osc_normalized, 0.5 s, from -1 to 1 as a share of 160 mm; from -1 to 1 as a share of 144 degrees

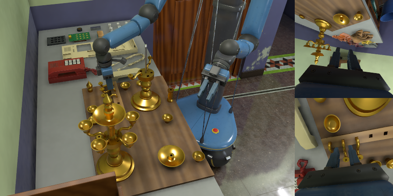R 634 -276 76, -6 5 -100, 65 76 0, 30. L 642 215 246, 87 0 -50, 0 100 0, 26. Base. Camera 1438 486 955, -62 -42 -66, -56 83 0

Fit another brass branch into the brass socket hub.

[0.002, 0.002, -0.142, 0.000, 0.000, 0.000, 1.00, 0.000, 0.000, 0.000, 0.000, 0.000, 0.000, 0.45, 0.000, 0.000, 0.000]
